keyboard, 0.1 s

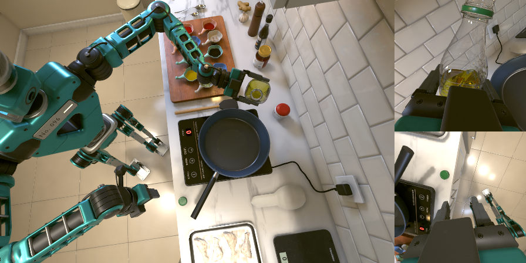R -204 646 -41, 16 99 -3, -85 12 -52, 52. L 194 590 325, 94 11 -33, -32 63 -71, 78. Camera 812, -5 96 29, 100 6 0

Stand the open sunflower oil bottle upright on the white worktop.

L> d6 f4 w15 k3 q2 j1 x15
